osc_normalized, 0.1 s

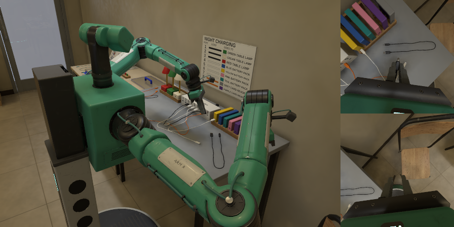R 427 -486 217, 21 -14 -97, -57 -82 0, 25. L 542 -33 169, 23 -29 -93, -80 -60 -1, 10. Base. Camera -223 -883 723, 49 74 -45, 83 -55 1

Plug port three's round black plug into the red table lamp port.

[0.000, 0.000, 0.000, 0.000, 0.000, 0.000, 0.55, -0.075, 0.006, 0.120, 0.001, -0.002, 0.020, 0.99, 0.000, 0.000, 0.000]
